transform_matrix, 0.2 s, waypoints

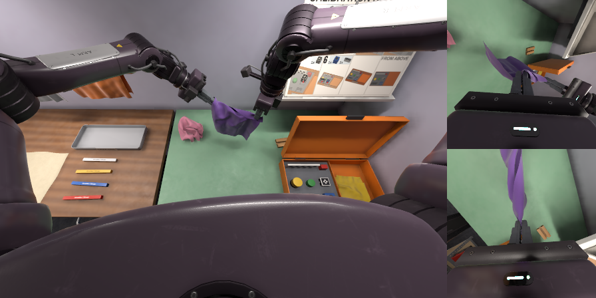R 480 -173 277, 5 9 -99, 87 -49 0, 2. L 571 -7 275, -12 -71 -69, 1 -70 72, 2. Base. Head -6 62. Camera 121 -7 712, 47 -5 -88, -10 -99 0
right matrix: 0.491 0.870 0.049 0.480 0.865 -0.494 0.091 -0.173 0.103 -0.002 -0.995 0.277; gripper: 0.002
left matrix: 0.993 0.013 -0.117 0.571 -0.075 -0.699 -0.712 -0.007 -0.091 0.715 -0.693 0.275; gripper: 0.002
base: 0.000 0.000 0.000
head: -0.101 1.079

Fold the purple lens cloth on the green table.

right matrix: 0.491 0.870 0.049 0.480 0.865 -0.494 0.092 -0.173 0.104 -0.002 -0.995 0.277; gripper: 0.004
left matrix: 0.993 0.013 -0.117 0.571 -0.075 -0.700 -0.711 -0.007 -0.092 0.714 -0.694 0.275; gripper: 0.000
